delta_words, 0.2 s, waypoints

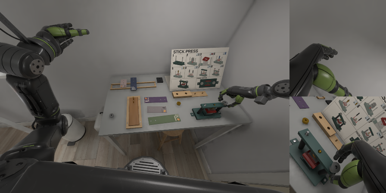R 467 454 328, 1 100 -1, -45 1 89, 36, tips 15 22 125, 24 72 125, 7 72 125, -10 40 66, -21 39 60. L -252 120 420, 61 5 79, 79 -4 -61, 96, tips 15 12 123, 21 -106 124, 4 -106 125, -13 -107 122, -28 -104 102. Base. Camera 578, 0 77 63, 100 0 0

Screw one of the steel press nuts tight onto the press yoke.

R left 1 ccw 20 close 1t500500500i500500500m500500500r500500500l500500500 L right 0 tipaway 0 B500500500
